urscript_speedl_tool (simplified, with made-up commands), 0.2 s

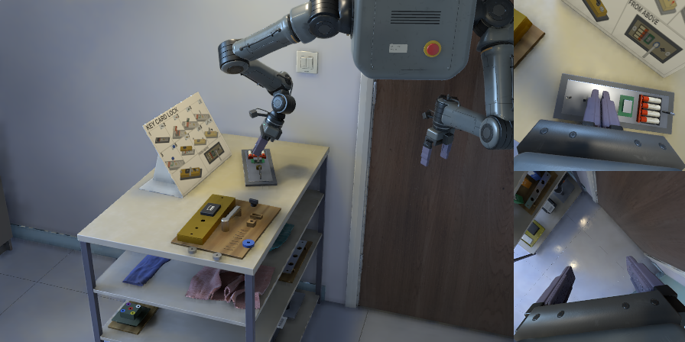R 634 933 2048, -6 99 10, 82 -1 57, 94. L -5 942 2138, -47 88 -4, -7 1 100, 6. Base. Camera 1040, 0 43 90, 100 1 0

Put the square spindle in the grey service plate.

right: speedl(in_tool([0.000, 0.000, 0.000, 0.00, 0.00, 0.00]), a=5)
right: rq_move(0)
left: speedl(in_tool([-0.040, 0.081, 0.046, 0.04, 0.00, -0.03]), a=5)
left: rq_move(255)
set_base([0.000, 0.000, 0.00])
